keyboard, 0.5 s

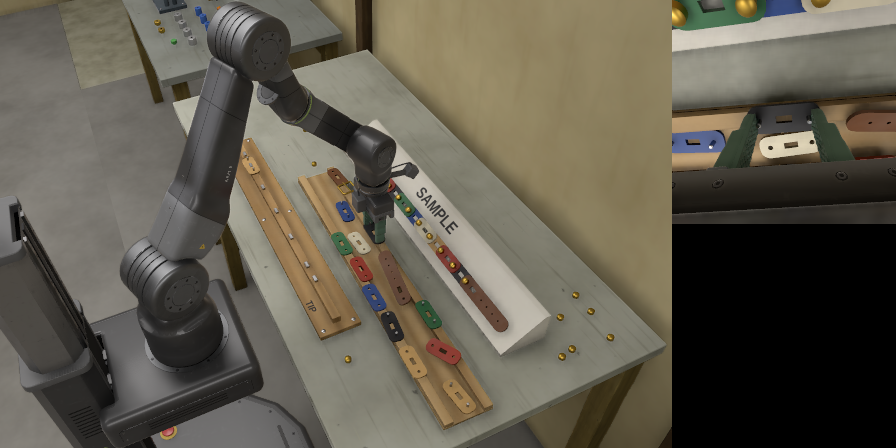R 35 984 988, 0 100 1, 38 1 -92, 52. Base. Camera 1020, -4 70 71, 100 5 0

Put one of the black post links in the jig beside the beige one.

> a17 r16 w11 x10
